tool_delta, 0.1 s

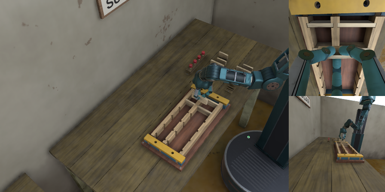R 211 1142 942, -2 100 -1, 35 0 -94, 12, tips 0 -13 152, 12 7 151, -14 8 152. Base. Camera 1260, -6 77 64, 100 7 0

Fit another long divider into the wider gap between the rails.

R462540500499499500488t500502499i497500499m508495496 B500500500
